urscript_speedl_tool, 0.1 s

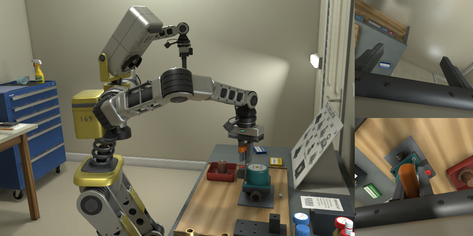R 217 445 1109, 0 100 0, -78 0 63, 17. L 28 211 1773, 0 100 0, 0 0 100, 110. Base. Camera 615, -1 25 97, 100 4 0

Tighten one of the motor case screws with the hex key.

speedl(in_tool([0.000, 0.000, 0.000, 0.00, 0.00, 0.00]), a=5) # right
rq_move(255) # right
speedl(in_tool([0.000, 0.000, 0.000, 0.00, 0.00, 0.00]), a=5) # left
rq_move(0) # left
set_base([0.000, 0.000, 0.00])
